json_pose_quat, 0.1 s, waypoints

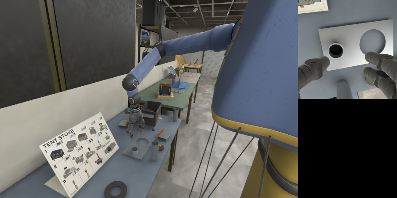R 610 -79 166, 4 -14 -99, -15 -98 14, 61, tips 0 -43 177, 15 40 178, -15 41 178. Base. Camera 182 664 721, 39 -85 -34, -90 -43 5
{"arm": {"position": [0.610, -0.079, 0.166], "rotation": [0.070, 0.995, -0.073, 0.025], "gripper": 0.061, "thumb": [0.000, -0.043, 0.177], "index": [0.015, 0.040, 0.178], "middle": [-0.015, 0.041, 0.178]}, "base": [0.000, 0.000, 0.000]}

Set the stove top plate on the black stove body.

{"arm": {"position": [0.605, -0.049, 0.124], "rotation": [0.081, 0.996, 0.022, 0.006], "index": [0.015, 0.041, 0.178]}}
